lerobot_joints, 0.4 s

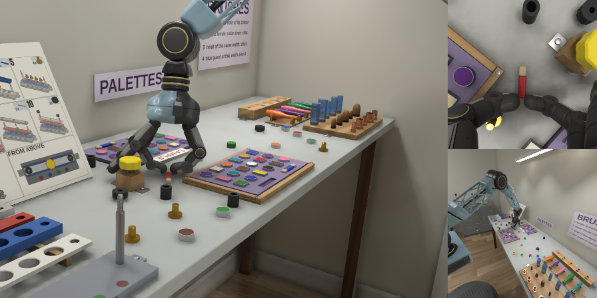R joints 0 51 13 88 5 41 -14, 799 176 4, -2 23 -97, 95 31 6, 5, tips 0 -16 158, 30 115 165, 0 13 160, -30 116 164. Torso joints 450. Camera 489 1177 375, 18 -94 -29, -98 -21 6
{"j1.pos": 0.3, "j2.pos": 51.5, "j3.pos": 13.3, "j4.pos": 87.6, "j5.pos": 4.8, "j6.pos": 40.9, "j7.pos": -14.1, "grip.pos": 3, "thumb_x.pos": 0.0, "thumb_y.pos": -15.8, "thumb_z.pos": 157.6, "index_x.pos": 30.3, "index_y.pos": 115.1, "index_z.pos": 165.1, "middle_x.pos": 0.0, "middle_y.pos": 12.5, "middle_z.pos": 159.7, "ring_x.pos": -30.3, "ring_y.pos": 115.7, "ring_z.pos": 163.9, "t1.pos": 450.3}

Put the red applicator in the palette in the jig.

{"j1.pos": -0.4, "j2.pos": 53.0, "j3.pos": 13.1, "j4.pos": 84.2, "j5.pos": 4.6, "j6.pos": 42.7, "j7.pos": -13.7, "grip.pos": 2, "thumb_x.pos": 0.0, "thumb_y.pos": -15.1, "thumb_z.pos": 156.9, "index_x.pos": 30.3, "index_y.pos": 117.0, "index_z.pos": 163.2, "middle_x.pos": 0.0, "middle_y.pos": 10.7, "middle_z.pos": 159.0, "ring_x.pos": -30.3, "ring_y.pos": 116.7, "ring_z.pos": 163.6, "t1.pos": 450.2}
